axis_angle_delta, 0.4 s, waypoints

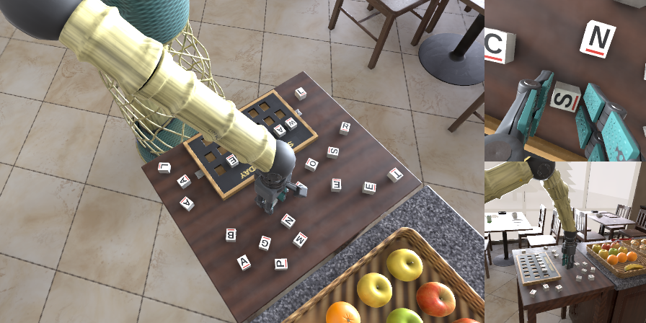R 785 -305 903, 0 0 -100, -10 -100 0, 41. Base. Camera 950 -596 1768, -31 35 -89, 80 60 -4

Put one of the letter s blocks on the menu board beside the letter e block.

position: 0.0 0.0 -0.4; rotation: 0.51 -0.47 -0.72 0.2; gripper: 2.3
base: 0.0 0.0 0.0
